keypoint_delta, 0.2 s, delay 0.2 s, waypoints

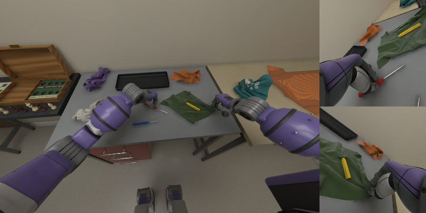R 309 499 342, -1 99 13, -8 -14 99, 0, tips 14 41 124, 21 53 126, 4 55 125, -13 53 122. L -43 518 373, 0 100 0, -47 0 -88, 5, tips 15 -37 124, 24 -56 125, 6 -57 125, -10 -40 66. Base. Head -5 55. Camera 1341, 0 82 57, 100 0 0

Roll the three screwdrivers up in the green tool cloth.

R500500500501503474497496524t501485500i500514499m500513500r501513500 L500484502502500504498500496t500499500i500500500m499501500r500500500 B501500500
